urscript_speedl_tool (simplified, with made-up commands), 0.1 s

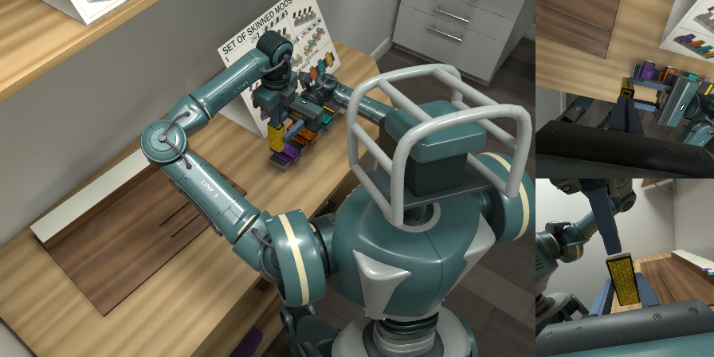R 2 893 811, -61 0 -79, -79 1 61, 37. L -5 832 798, 0 100 -1, 61 0 79, 3. Base. Camera 1876, -2 80 60, 100 3 0

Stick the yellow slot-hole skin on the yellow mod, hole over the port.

right: speedl(in_tool([0.000, 0.000, 0.000, 0.00, 0.00, 0.00]), a=5)
right: rq_move(255)
left: speedl(in_tool([0.000, 0.000, 0.000, 0.00, 0.00, 0.00]), a=5)
left: rq_move(244)
set_base([0.000, 0.000, 0.00])
